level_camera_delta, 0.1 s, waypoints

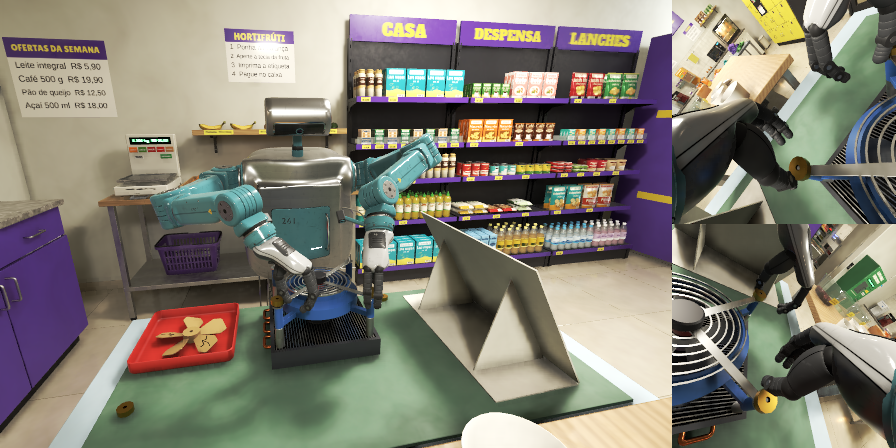R -84 343 609, 1 100 1, 92 0 -39, 30, tips 25 25 124, 24 69 126, 6 70 125. L 73 345 633, 1 100 1, 6 -1 100, 47, tips -1 -7 123, 24 -69 125, 6 -69 125. Base. Camera 1291, 0 28 96, 100 1 0

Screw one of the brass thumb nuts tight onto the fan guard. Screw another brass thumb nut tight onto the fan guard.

R472501502500501500501t486498501i500500500m500500501 L490500521500504501470t517468498i500500500m500500500 B500500500
